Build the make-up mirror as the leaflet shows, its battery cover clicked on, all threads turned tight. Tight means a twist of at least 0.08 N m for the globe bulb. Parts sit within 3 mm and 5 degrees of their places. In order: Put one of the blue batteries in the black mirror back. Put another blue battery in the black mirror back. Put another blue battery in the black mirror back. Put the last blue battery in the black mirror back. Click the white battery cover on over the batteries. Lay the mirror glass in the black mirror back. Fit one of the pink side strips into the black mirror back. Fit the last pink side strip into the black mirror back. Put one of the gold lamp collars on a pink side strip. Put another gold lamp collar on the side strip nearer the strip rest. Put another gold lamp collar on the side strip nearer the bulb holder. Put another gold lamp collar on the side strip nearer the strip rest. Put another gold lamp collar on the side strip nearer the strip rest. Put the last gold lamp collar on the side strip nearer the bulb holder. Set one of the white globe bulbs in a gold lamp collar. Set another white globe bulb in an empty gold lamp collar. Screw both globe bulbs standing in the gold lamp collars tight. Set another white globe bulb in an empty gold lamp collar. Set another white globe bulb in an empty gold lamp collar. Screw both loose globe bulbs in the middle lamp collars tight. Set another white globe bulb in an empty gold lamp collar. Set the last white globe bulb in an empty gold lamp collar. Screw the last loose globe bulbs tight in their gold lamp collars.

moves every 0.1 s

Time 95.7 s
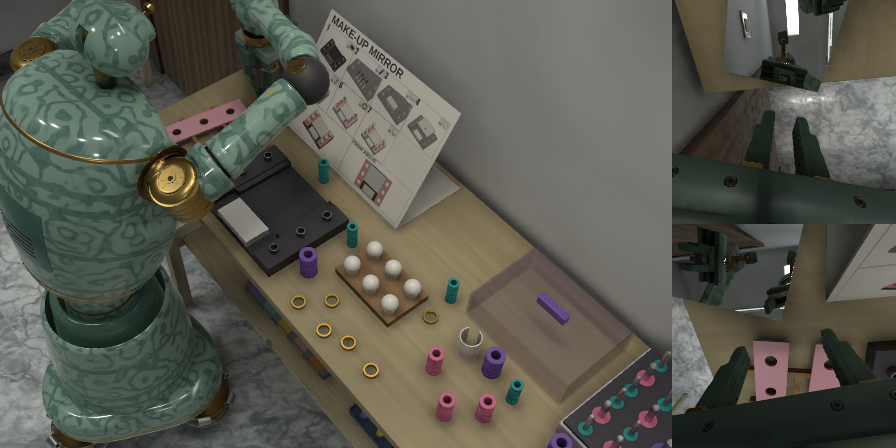C552 R456833619496600504565506425081e485770548 L449834665500600500405500468020e377787658

R517498539503536501500
R523499534503533500500 L500500499
R518499521502521500500
R507499508501509500500
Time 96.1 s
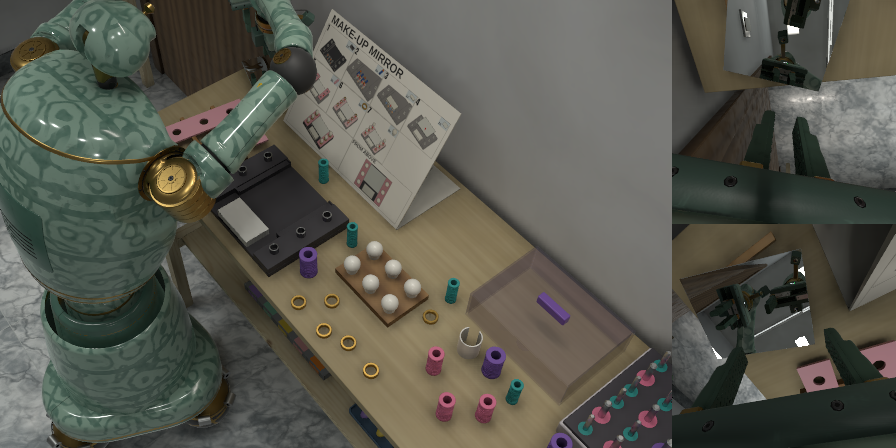C552 R463833630497600507533508406080e479771556 L449834666500600500405500468020e377787658

R501499501501502500500
hold
R500502500 L500502499500500500540
R500517499501500500500 L500517498
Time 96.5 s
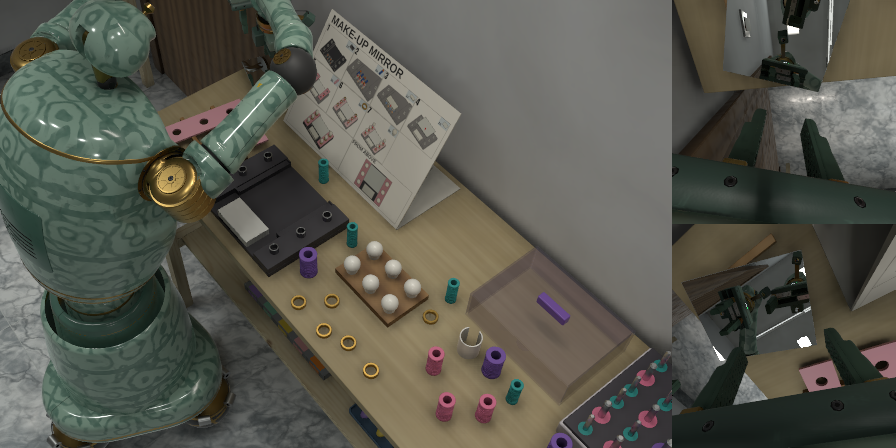C552 R463834630497600508532508406080e479771556 L449835665500600500405500468052e377787658

R501532499 L501534496
R501538499 L501542497
R501534500 L500538498
R499527499 L499530499
